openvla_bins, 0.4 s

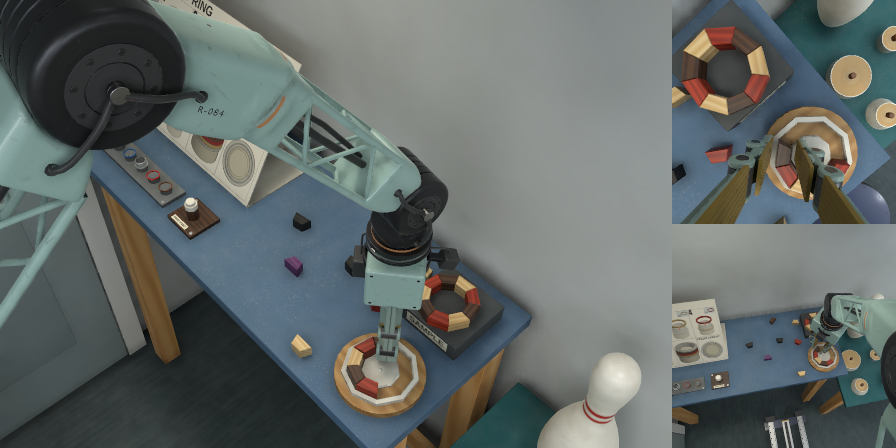R 84 183 1203, -1 67 75, -13 74 -66, 34. Base. Camera 1069, 0 -66 -75

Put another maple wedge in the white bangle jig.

123 119 117 128 134 135 50 128 128 128
